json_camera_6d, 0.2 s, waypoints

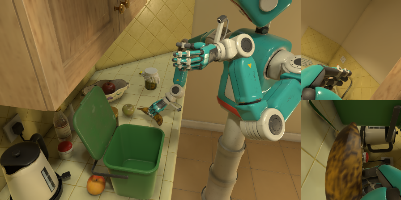R 16 72 1138, -44 53 72, -67 35 -66, 22, tips 13 14 81, 14 45 82, 3 46 82, -8 46 80, -18 42 72. L 62 -112 529, -98 -12 13, 17 -53 83, 63, tips 10 8 81, 14 -69 82, 3 -70 83, -8 -70 80, -19 -69 68. Camera 1716, 0 -81 -58
{"right": {"position": [0.016, 0.072, 1.138], "rotation": [0.602, 0.772, -0.205, -0.668, 0.347, -0.658], "gripper": 0.022, "thumb": [0.013, 0.014, 0.081], "index": [0.014, 0.045, 0.082], "middle": [0.003, 0.046, 0.082], "ring": [-0.008, 0.046, 0.080], "little": [-0.018, 0.042, 0.072]}, "left": {"position": [0.062, -0.112, 0.529], "rotation": [0.035, -0.841, -0.540, 0.173, -0.527, 0.832], "gripper": 0.063, "thumb": [0.010, 0.008, 0.081], "index": [0.014, -0.069, 0.082], "middle": [0.003, -0.070, 0.083], "ring": [-0.008, -0.070, 0.080], "little": [-0.019, -0.069, 0.068]}}

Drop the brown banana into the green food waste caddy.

{"right": {"position": [0.014, 0.064, 1.128], "rotation": [0.602, 0.771, -0.205, -0.668, 0.347, -0.658], "gripper": 0.007, "thumb": [0.016, 0.052, 0.058], "index": [0.013, 0.023, 0.073], "middle": [0.003, 0.033, 0.077], "ring": [-0.007, 0.040, 0.078], "little": [-0.018, 0.042, 0.072]}, "left": {"position": [0.062, -0.112, 0.529], "rotation": [0.036, -0.841, -0.540, 0.173, -0.527, 0.832], "gripper": 0.063, "thumb": [0.010, 0.008, 0.081], "index": [0.014, -0.069, 0.082], "middle": [0.003, -0.070, 0.083], "ring": [-0.008, -0.070, 0.080], "little": [-0.019, -0.069, 0.068]}}
